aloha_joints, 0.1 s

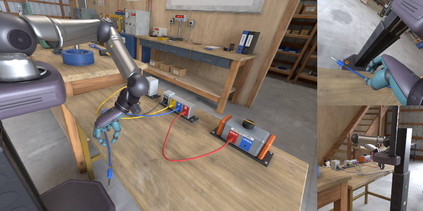R joints -20 88 -64 117 62 77 120, 226 -177 53, -3 -6 -100, -91 42 0, 17, tips 15 30 124, 24 63 125, 6 63 125, -10 40 66, -22 39 59. Torso joints 772. Base. Camera 53 -588 460, 62 61 -49, 73 -68 9
[-0.340, 1.531, -1.116, 2.036, 1.091, 1.344, 2.087, 0.18, 0.015, 0.030, 0.124, 0.024, 0.063, 0.125, 0.006, 0.063, 0.125, -0.010, 0.040, 0.066, -0.022, 0.039, 0.059, 0.772, 0.000, 0.000, 0.000]

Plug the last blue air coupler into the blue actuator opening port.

[-0.313, 1.569, -1.071, 2.008, 1.128, 1.306, 2.083, 0.18, 0.015, 0.030, 0.124, 0.024, 0.063, 0.125, 0.006, 0.063, 0.125, -0.010, 0.040, 0.066, -0.022, 0.039, 0.059, 0.772, 0.000, 0.000, 0.000]
